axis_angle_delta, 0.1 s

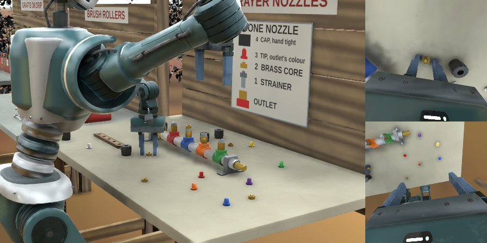R 353 -220 315, 0 0 -100, 0 -100 0, 110. L 387 199 13, 1 0 -100, -78 63 -1, 33. Base. Camera -441 -1351 499, 52 83 -21, 85 -53 0

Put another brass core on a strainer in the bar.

left gripper: 0.1
base: 0.0 0.0 0.0
